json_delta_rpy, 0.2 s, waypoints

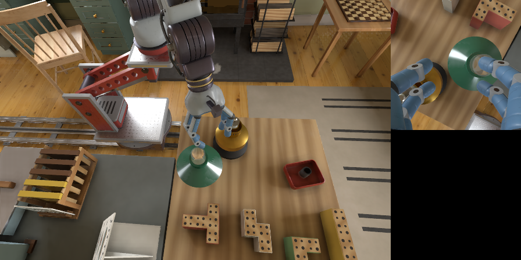R 561 -544 221, 18 -33 -93, -88 -48 0, 60, tips 18 -38 147, 18 38 147, -18 38 146, -18 -38 147. Base. Camera 567 -815 702, -9 51 -86, 100 7 -6

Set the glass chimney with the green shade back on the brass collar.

{"arm": {"position": {"x": -29.5, "y": -26.8, "z": -2.7}, "rotation": {"roll": 0.1, "pitch": 0.5, "yaw": -4.0}, "grip": 0.48, "thumb": {"thumb_x": 0.0, "thumb_y": -0.3, "thumb_z": 0.0}, "index": {"index_x": 0.0, "index_y": 0.1, "index_z": 0.0}, "middle": {"middle_x": 0.0, "middle_y": 0.1, "middle_z": 0.0}}}
